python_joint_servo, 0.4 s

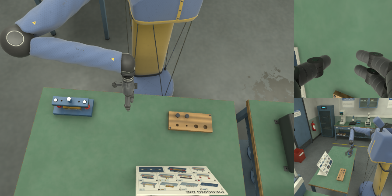R joints 83 54 -114 137 -69 -47 -1, 546 -271 162, 39 -3 -92, -90 19 -39, 45, tips 0 -34 177, 15 33 178, -15 33 178. Torso joints 935. Base. Camera 1015 -320 1323, -39 13 -91, 15 99 7
arm.servo_j([1.442, 0.945, -1.983, 2.385, -1.200, -0.828, -0.017])
arm.gripper.move(0.045)
arm.move_thumb(0.000, -0.034, 0.177)
arm.move_index(0.015, 0.033, 0.178)
arm.move_middle(-0.015, 0.033, 0.178)
torso.move(0.935)
base.move(0.000, 0.000, 0.000)

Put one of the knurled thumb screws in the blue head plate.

arm.servo_j([1.399, 0.748, -1.949, 2.309, -1.159, -0.829, 0.080])
arm.move_thumb(0.000, -0.034, 0.176)
